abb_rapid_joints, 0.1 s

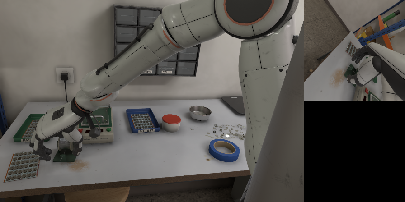R joints -44 14 116 -124 -23 89, 457 451 43, 32 -1 -95, -1 100 -1, 65, tips 21 23 177, 34 110 178, 9 110 178, -14 57 93, -30 56 84. Torso joints 355. Camera -172 303 515, 89 -20 -41, -19 -98 7
MoveAbsJ [-43.5,13.6,115.7,-123.8,-23.0,88.8], vmax, fine, tool0;
g_MoveTo 65.1;
Set_thumb [21.1,23.3,176.7];
Set_index [33.8,109.7,178.0];
Set_middle [9.1,109.7,178.1];
Set_ring [-14.0,57.2,93.2];
Set_little [-30.5,55.6,84.0];
Set_torso [355.0];

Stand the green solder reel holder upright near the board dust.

g_MoveTo 78.3;
Set_thumb [21.3,17.3,176.8];
Set_index [33.6,115.4,177.8];
Set_middle [9.2,115.8,177.9];
Set_ring [-14.1,57.4,93.4];
Set_little [-29.8,55.3,83.7];
